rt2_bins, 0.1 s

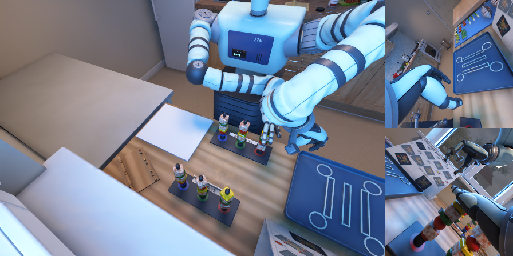R 420 196 97, 51 10 -85, 84 15 52, 25, tips 46 87 62, 23 122 80, 3 127 88. L 495 295 201, -3 -2 -100, 55 -84 0, 27, tips 13 -12 105, 13 -67 105, 5 -37 62. Base. Camera 857 199 634, -52 -38 -77, -51 86 -8

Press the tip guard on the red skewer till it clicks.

0 129 128 126 128 128 128 180 128 128 128 129 127 128 128 128 128 128 128 128 128 128 128 168 128 128 128 128 128 128 128 128 128 128 128 128
